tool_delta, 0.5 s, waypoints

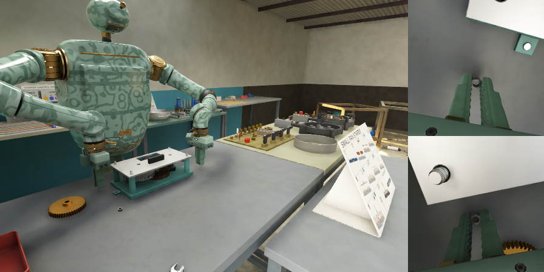R -360 367 708, -1 100 -1, 73 0 -68, 12. L -13 367 922, 0 100 0, -74 0 67, 12. Base. Camera 399, 0 26 96, 100 -1 0

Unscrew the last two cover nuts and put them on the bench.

R499500520500500502488 L499501521501500503488 B500500500
